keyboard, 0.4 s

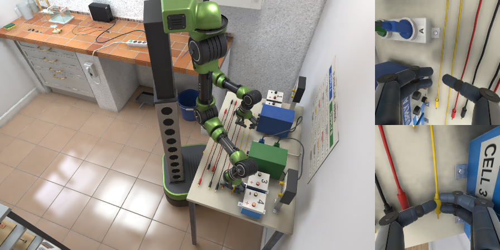R 190 1175 564, 16 99 -6, 92 -17 -35, 4, tips 0 -10 126, 12 11 130, -12 11 130. L 316 1115 929, 33 93 -13, -87 36 34, 15, tips 0 17 130, 12 -16 131, -12 -16 131. Base. Camera 1180, -3 76 65, 100 4 0

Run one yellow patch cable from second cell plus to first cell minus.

R> a18 r8 s55 i1 j1 x4 thumb 0 -2 1 index 0 1 1 middle 0 1 1 L> d2 f13 s1 i1 j3
